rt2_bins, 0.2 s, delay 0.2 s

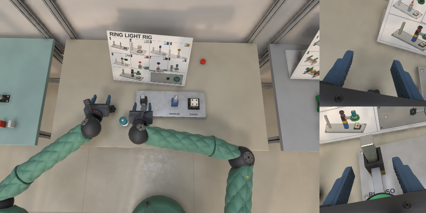R 846 120 119, 78 1 -63, 2 -100 0, 62. L 877 329 131, 83 1 -56, 1 -100 0, 62. Base. Camera 587 29 1106, 25 0 -97, 4 -100 1

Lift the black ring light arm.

0 139 128 116 128 128 128 110 128 128 128 128 128 128 112 128 128 128
